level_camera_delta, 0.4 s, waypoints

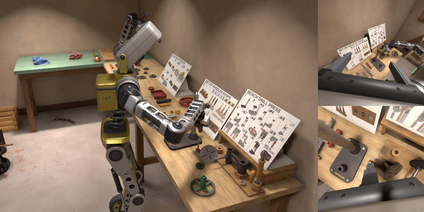R 255 854 1437, 19 92 34, 88 -1 -47, 0. L -23 404 1854, 74 50 -44, -53 3 -85, 110. Base. Camera 1005, 1 44 90, 100 -1 0

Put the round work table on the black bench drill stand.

R505506484514561527576 B500500500
